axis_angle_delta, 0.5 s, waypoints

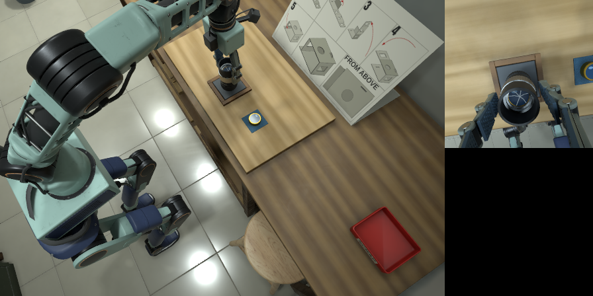R 563 -42 116, 0 0 -100, -5 -100 0, 67. Base. Camera 270 -472 811, 16 33 -93, 77 -63 -8

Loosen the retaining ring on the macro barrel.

position: -0.1 0.1 0.1; rotation: 0.00 0.00 -1.00 61.3
base: 0.0 -0.1 0.0
